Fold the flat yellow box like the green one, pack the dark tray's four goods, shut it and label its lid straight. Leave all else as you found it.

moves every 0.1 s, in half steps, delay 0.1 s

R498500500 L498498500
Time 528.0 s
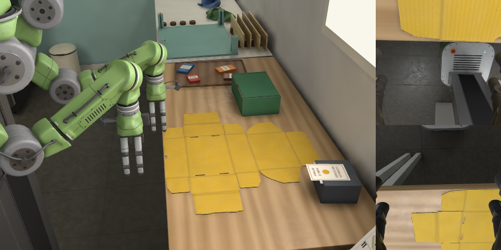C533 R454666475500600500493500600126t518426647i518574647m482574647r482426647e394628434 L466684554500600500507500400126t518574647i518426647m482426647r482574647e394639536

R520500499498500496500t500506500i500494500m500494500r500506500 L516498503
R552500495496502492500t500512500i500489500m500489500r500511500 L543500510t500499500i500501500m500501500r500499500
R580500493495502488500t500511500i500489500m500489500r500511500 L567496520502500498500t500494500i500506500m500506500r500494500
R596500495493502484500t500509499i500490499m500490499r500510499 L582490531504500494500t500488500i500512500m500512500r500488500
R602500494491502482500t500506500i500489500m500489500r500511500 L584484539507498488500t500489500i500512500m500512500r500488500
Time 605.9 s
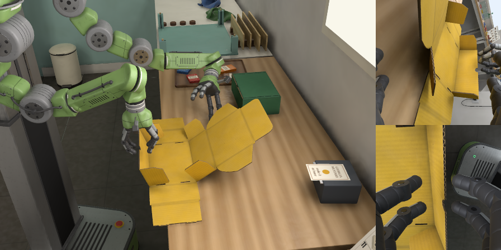C533 R454685508501600500400501492031t518475646i518522645m482523645r482478645e379642513 L511685571483536408452416476126t519572646i518428647m482428647r482573647e447646618

R500540500t500499501i500503501m500502501r500497501
R500524500
hold
hold
R496500500t500503500i500498500m500498500r500502500
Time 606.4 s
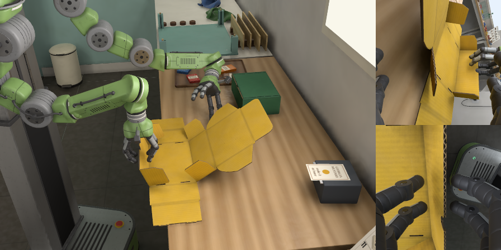C533 R454692508500600500400500491033t518475647i518525646m482524646r482476646e378646513 L512686571483536408452416476126t519572646i518428647m482428647r482573647e447646618

Rt500505500i500496500m500495500r500504500
Rt500505500i500496500r500504500
Rt500505500i500496500m500496500r500504500
Rt500505500i500496500m500495500r500504500
Rt500505500i500496500r500504500
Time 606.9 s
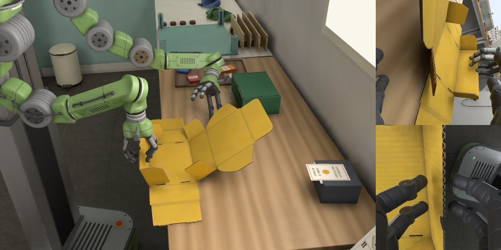C533 R454693508500600500400500491024t518481647i518521646m482520646r482479646e378646513 L512686571483536408452416476126t519572646i518428647m482428647r482573647e448646618

Rt500505500i500496500m500495500r500504500
Rt500505500i500496500m500495500r500504500
Rt500505500i500496500m500495500r500504500
Rt500505500i500496500m500495500r500504500
Rt500505500i500496500m500495500r500504500
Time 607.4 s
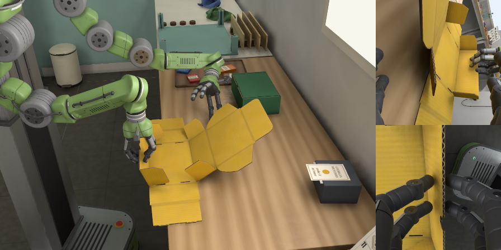C533 R453692508500600500400500491010t518489647i518515646m482513647r482485646e378646513 L512686571483536408452416476126t519572646i518428647m482428647r482573647e447646618

Rt500505500i500496500m500495500r500504500
Rt500501500i500496500m500499500r500504500
Rt500500499i500496500m500500499r500504500
Ri500498500m500500499r500504500
Ri500501500r500504500
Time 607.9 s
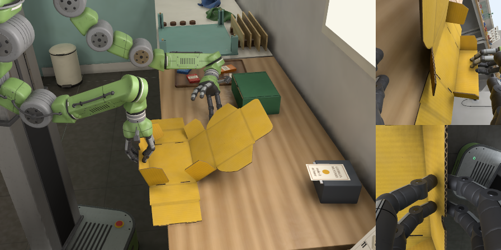C533 R453692508500600500400500491002t518492647i518510647m482510647r482491646e378646513 L512686571483536408452416476126t519572646i518428647m482428647r482573647e447646618

Rt500502499i500498499m500498499r500501499
Rt500510496i500486494m500486494r500512494
Rt500517491i500474487m500475487r500523487
Rt500521488i500469482m500469482r500529482
hold
hold
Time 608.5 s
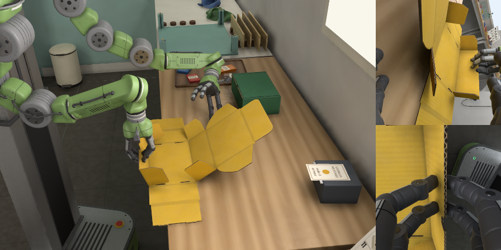C533 R454692508500600500400500491000t518494645i518508646m482508646r482494645e378646513 L512686571483536408452416476126t519572646i518428647m482428647r482573647e447646618

Rm500471483
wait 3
R499500512500508500500
R499500526500516500500
R500500534500520500500
R500500536500522500500
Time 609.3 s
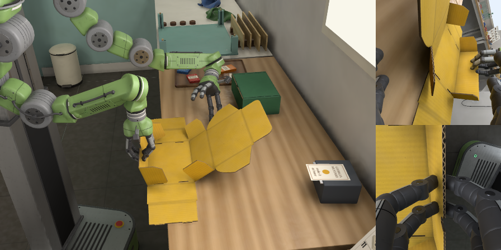C533 R454693511501600500400500496000t518494645i518507646m482508646r482495645e378646513 L512686571483536408452416476126t519572646i518428647m482428647r482573647e447646618

R500500534500522500500
R502500530502520500500t500515492i500478488m500478488r500521489
R501500520502512500500t500505498i500492497m500492497r500507497
Rt500499500i500501500m500501500r500499500
R496500500t500499500i500501500m500501500r500499500
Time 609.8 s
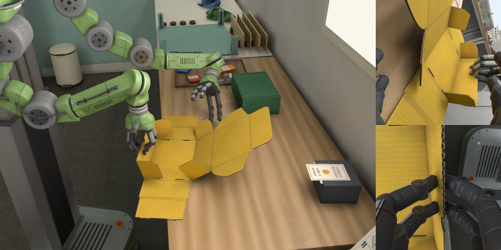C533 R455692519501600500401501513000t518494646i518508646m482508646r482494645e379648514 L512686571483536408452416476126t519572646i518428647m482428647r482573647e447646618

Rt500498500i500501500m500501500r500499500
Rt500498500i500501500m500501500r500498500
Rt500494500i500505500m500505500r500494500
Rt500488500i500512500m500512500r500486500
Rt500484501i500516500m500516500r500482501
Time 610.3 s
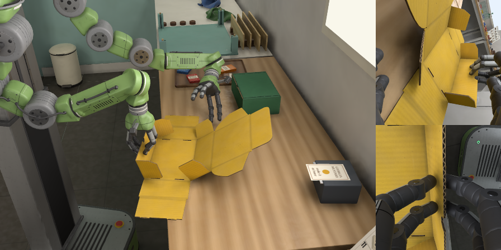C533 R454693519500600500401500514005t518490646i518511646m482512646r482491646e379648514 L512686571483536408452416476126t519572646i518428647m482428647r482573647e447646618

Rt500486500i500514500m500513500r500485501
Rm500508500
Rt500496500
Rr500498500
hold
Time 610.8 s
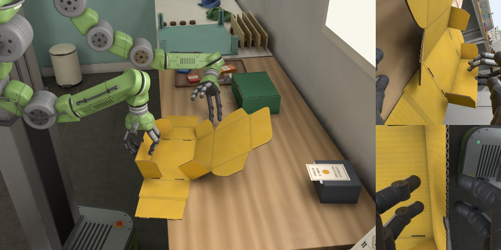C533 R454693519501600500401501514041t518471647i518528646m482528646r482472647e379648514 L512686571483536408452416476126t519572646i518428647m482428647r482573647e447646618

hold
R502464500
R510434497t500497500i500503500m500503500r500497500 L498500496
R546444491t500492500i500509500m500509500r500491500 L497506478498500500500
R583476487t500487500i500514500m500514500r500486500 L494510456496500500500
R599508484t500484500i500517500m500517500r500483500 L493508442494502500500
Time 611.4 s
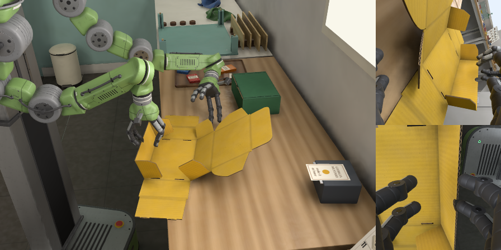C533 R461683518501600500401501514051t518466647i518533647m482533647r482467647e384642514 L511687568483535408452415477126t519572646i518428647m482428647r482573647e448646617

R591534483500498500500t500488500m500513500 L490502436494504500500
R557566489 L488498435492504500500
R520588495r500497500 L486496433492504498500
R498580500 L482494435492506498500
R494560500 L481494443492506498500t500502499i500497499m500497499r500502499
